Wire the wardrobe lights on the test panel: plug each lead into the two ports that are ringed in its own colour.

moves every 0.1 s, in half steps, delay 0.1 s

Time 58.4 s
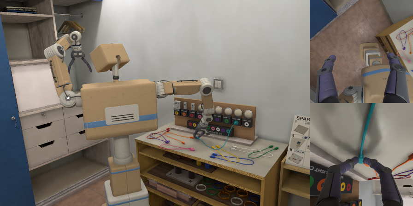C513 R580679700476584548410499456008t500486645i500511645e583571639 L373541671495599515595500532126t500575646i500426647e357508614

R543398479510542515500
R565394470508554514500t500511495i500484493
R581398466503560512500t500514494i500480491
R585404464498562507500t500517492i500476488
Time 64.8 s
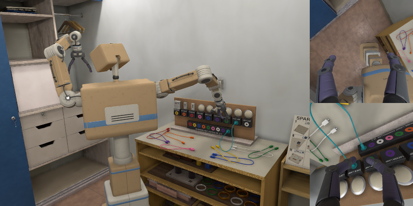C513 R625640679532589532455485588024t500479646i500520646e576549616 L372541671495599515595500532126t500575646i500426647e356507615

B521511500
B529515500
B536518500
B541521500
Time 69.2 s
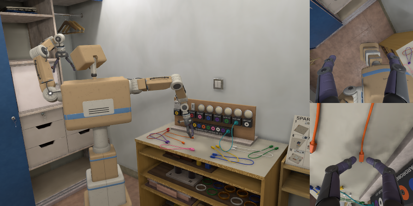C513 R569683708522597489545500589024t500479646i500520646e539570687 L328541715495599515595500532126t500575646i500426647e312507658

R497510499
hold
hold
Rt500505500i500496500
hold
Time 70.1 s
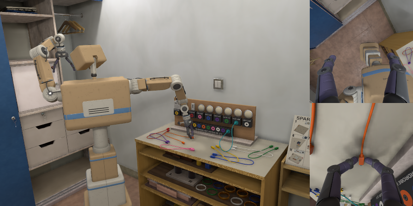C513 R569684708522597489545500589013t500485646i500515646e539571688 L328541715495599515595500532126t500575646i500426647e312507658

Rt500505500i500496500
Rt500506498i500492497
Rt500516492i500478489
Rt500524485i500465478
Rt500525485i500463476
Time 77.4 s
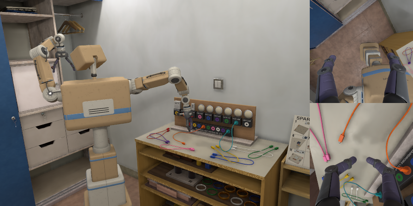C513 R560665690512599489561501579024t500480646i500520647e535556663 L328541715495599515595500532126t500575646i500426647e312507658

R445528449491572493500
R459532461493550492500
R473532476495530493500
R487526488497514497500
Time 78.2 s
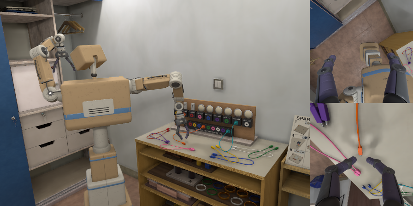C513 R551674681512597478588500547024t500480646i500520647e537563664 L328541715495599515595500532126t500575646i500426647e312507658

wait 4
R497498499
hold
hold
hold
R497508497501492502500
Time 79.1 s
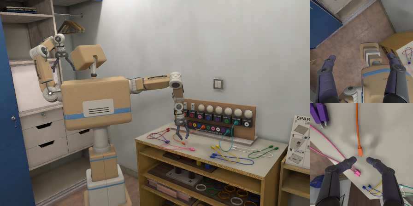C513 R551675681512597478588500547024t500480646i500520647e537563665 L328541715495599515595500532126t500575646i500426647e312507658

R494518496501484502500
R494524496500482500500
R494524496502484499500
R495522498502490499500
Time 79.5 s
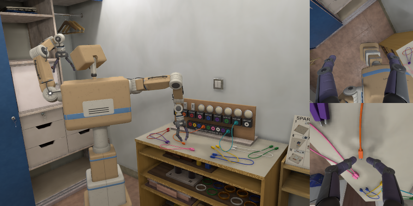C513 R550680681514597480582500557024t500480646i500520647e538565666 L328541715495599515595500532126t500575646i500426647e312507658

R497520499
R499514498
R499508498
R497504497
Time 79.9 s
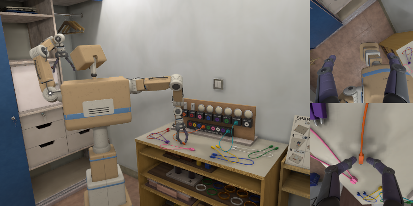C513 R550684681514597481581500559024t500480646i500520647e538568668 L328541715495599515595500532126t500575646i500426647e312507658

hold
hold
R499498498t500504501i500494500
hold
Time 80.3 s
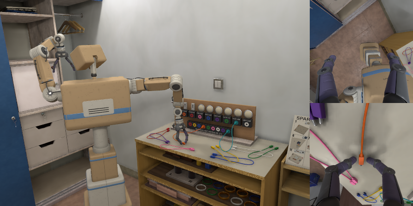C513 R550684681515597481581499559023t500480646i500520647e538568668 L328541715495599515595500532126t500575646i500426647e312507658

Rt500504500
Rt500506500i500494500
R499500498t500506500i500494500
Rt500505500i500494500
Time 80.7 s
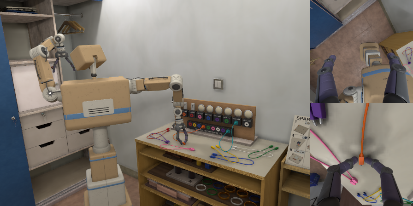C513 R550684681514597481581500559012t500485646i500514647e538568668 L328541715496599515595500532126t500575646i500426647e312507658

Rt500502499i500498499
Rt500511495i500483492
Rt500521489i500470483
Rt500527484i500462475
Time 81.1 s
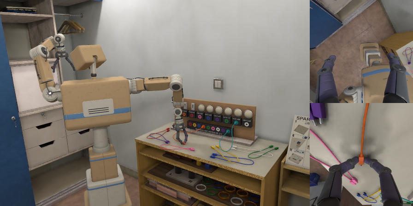C513 R550684681514597481581500559007t500488646i500511646e538568668 L328541715495599515595500532126t500575646i500426647e313507658

hold
hold
R498468501501492502500t500524487i500465478e495482483
R499436509502480506500t500523488i500466479e489460468
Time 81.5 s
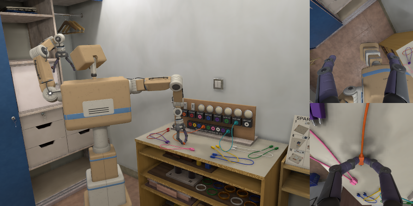C513 R550680682514597482578500562006t500488645i500511646e538567666 L328541715495599515595500532126t500575646i500426647e312507658

R500420532503454507500t500519491i500471484
R498420559505430507500t500522489i500468481
R496428583505414507500t500524487i500464478
R495440597502408506500t500526486i500463476
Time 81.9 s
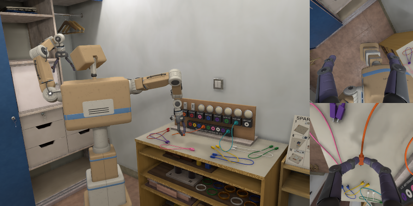C513 R549666694515598491545501589007t500488645i500511646e535556664 L328541714495599515595500532126t500575646i500426647e312507658

R495448601501406504500e503486529
R496448603503404501500
R496448605506406498500t500525486
R496450603505408496500
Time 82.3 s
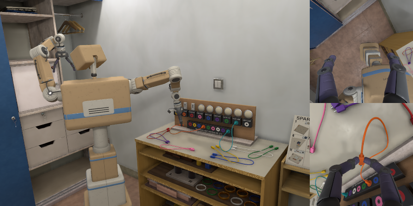C513 R549656716516599504477500597006t500488645i500511646e536553671 L328541715495599515595500532126t500575646i500426647e312507658

R497450607506406493500
R499456601505414491500
R504470587503436492500
R509486565502462495500
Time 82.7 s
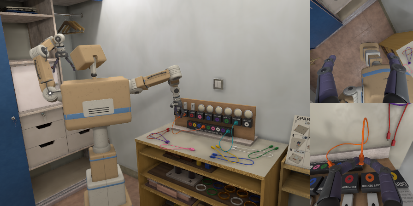C513 R549647740515598516424500565006t500488645i500511646e536552679 L328541715495599515595500532126t500575646i500426647e312507658

R511498539504482499500t500523488i500466479
R509504518t500517492i500473486
R505502507t500511496i500482492
R503500501t500511495
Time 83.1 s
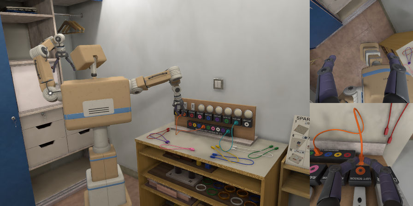C513 R551648745514597518421500561007t500488646i500511646e537554683 L328541714495599515595500532126t500575646i500426647e312507658

Rt500512495
R499498498
hold
hold
R507496506
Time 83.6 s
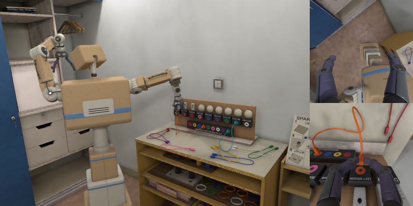C513 R551648745514597518421500561008t500487646i500511646e537555684 L328541715495599515595500532126t500575646i500426647e312507658

R511494513498500501500
R511496513
R508496510
R507496508
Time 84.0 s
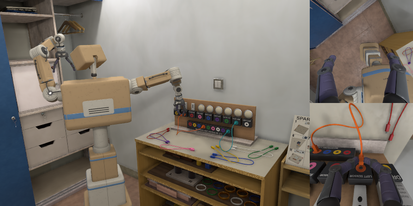C513 R554648748514598517421500561008t500487646i500511646e537556687 L328541715495599515595500532126t500575646i500426647e312507658

R505496507
R505496507
R504496505
R506498504
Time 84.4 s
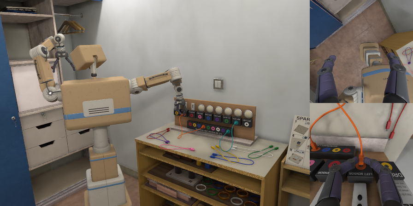C513 R555648749513598517421500561008t500487646i500511646e537557689 L328541714496599515595500532126t500575646i500426647e312507658

R506498504t500515493i500478489
R505498507t500518491i500474486
R506498509t500520489i500471483
R509498512t500522488i500467480
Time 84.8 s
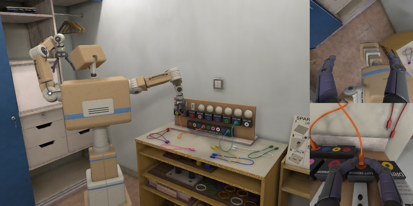C513 R555648750513598517421500561007t500488645i500511646e537558690 L328541714496599515595500532126t500575646i500426647e313507658

R510496513t500524486i500464477
R509496512t500525486i500463476
hold
hold
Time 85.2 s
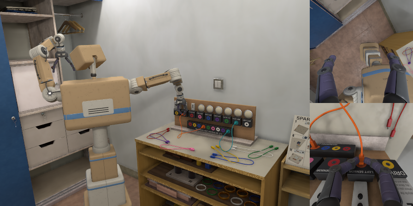C513 R556648751513598517421500561006t500489645i500511646e537558691 L328541714496599515595500532126t500575646i500426647e313507658

R505498507
Rt500519490i500470483
R501498504t500507497i500489496
R500498500t500499500i500501500
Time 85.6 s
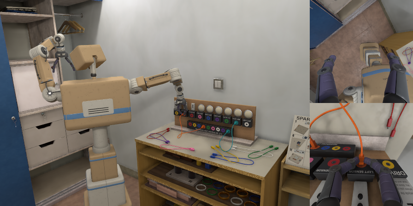C513 R556648751513598517421500561007t500488645i500511646e537558691 L328541714496599515595499532126t500575646i500426647e313507658

R499498498t500497500i500503500
R499498496t500496500i500505500
R496496495t500493500i500507500
R492492490t500493500
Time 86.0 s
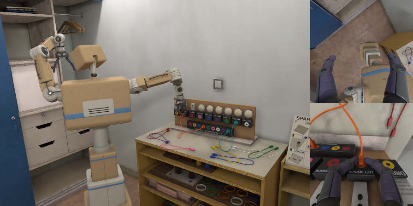C513 R556649751514598517421500561017t500483645i500516646e537558690 L328541715495599515595500532126t500575646i500426647e313507658

R483476479502504499500t500496500
R476460462502508499500e500482461
R475454437499516498500t500501501
R478462416497526497500
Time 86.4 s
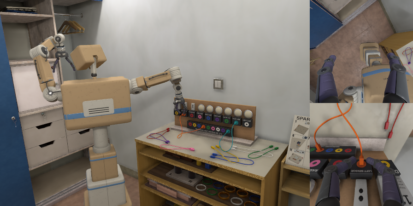C513 R552642744516597517425500566025t500479646i500520647e536553682 L328541715495599515595500532126t500575646i500426647e312507658

R484478412496532495500
R492492419495530498500
R495498438495524498500
R496498458497516499500
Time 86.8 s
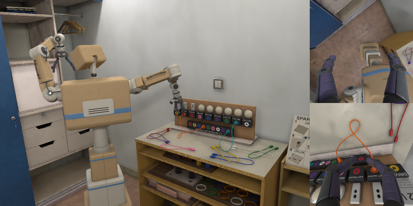C513 R550640727522597510441505580024t500480646i500520647e535549672 L328541714495599515595500532126t500575646i500426647e312507658

R497498477499508498500
hold
R499496496
hold
hold
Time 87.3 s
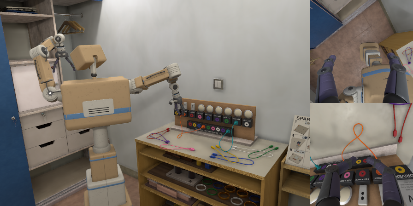C513 R550640725523597509444505582024t500480646i500520647e534548670 L328541715495599515595500532126t500575646i500426647e312507658

hold
B497498500
B487493500
B475487500
B467482500
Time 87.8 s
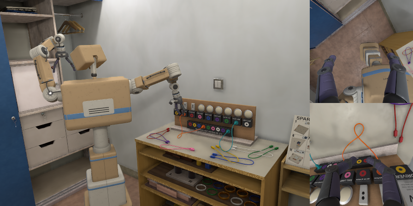C513 R552640723523597509443506582024t500480646i500520647e538548665 L330542713496599514595499532126t500575646i500426647e317507653

B465481500
B469483499
B481490499
hold
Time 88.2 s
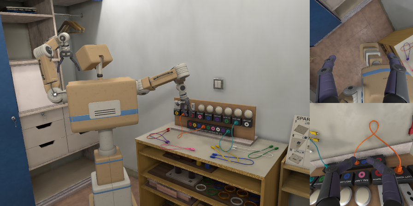C513 R566640710522597510444505583024t500480646i500520647e549548656 L344541700495599515595500532126t500575646i500426647e327507644

hold
hold
hold
hold
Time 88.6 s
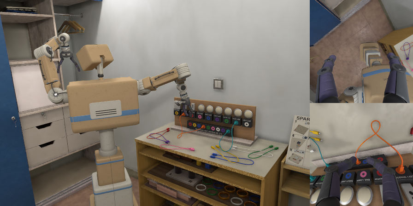C513 R564639711523597509444506582024t500480646i500520647e549548656 L342542702496599514595499532126t500575646i500426647e327507644

hold
hold
hold
hold
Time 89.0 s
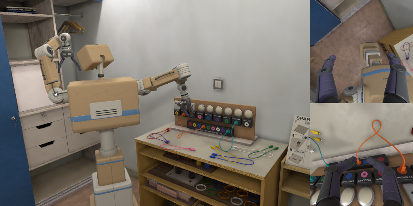C513 R565640711523597509444505582024t500480646i500520647e549548656 L343541701495599515595500532126t500575646i500426647e327507644

hold
R498504473499504498500
R496512448497510497500
R493524429493522494500
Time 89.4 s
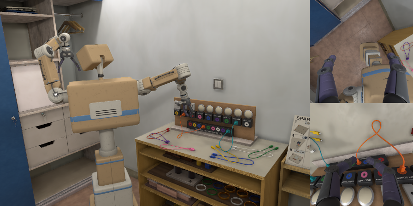C513 R565641707524597508445506584024t500480646i500520647e548547653 L343541701495599515595500532126t500575646i500426647e327507644

R491534418491534493500
R491540411492544490500
R492542404494550490500
R492542404496552491500
